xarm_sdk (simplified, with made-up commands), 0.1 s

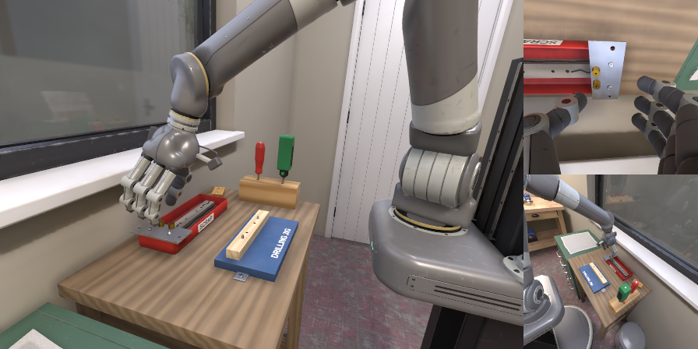R 614 173 959, 31 9 -95, -2 100 9, 67, tips 0 -46 176, 30 44 178, 0 44 178, -30 44 178. Camera 242 616 1200, 29 -91 -29, -95 -32 5
arm.set_servo_cartesian([614.1, 173.5, 958.9, 174.4, 17.9, 179.2])
arm.set_gripper_position(375)
arm.move_thumb(0.0, -46.1, 175.6)
arm.move_index(30.3, 44.2, 177.9)
arm.move_middle(0.0, 44.4, 177.9)
arm.move_ring(-30.3, 44.4, 177.8)

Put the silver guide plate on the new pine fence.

arm.set_servo_cartesian([614.3, 172.6, 952.1, 175.0, 14.7, 179.7])
arm.set_gripper_position(379)
arm.move_thumb(0.0, -46.5, 175.5)
arm.move_index(30.3, 44.6, 178.0)
arm.move_middle(0.0, 44.7, 177.9)
arm.move_ring(-30.3, 44.7, 177.8)
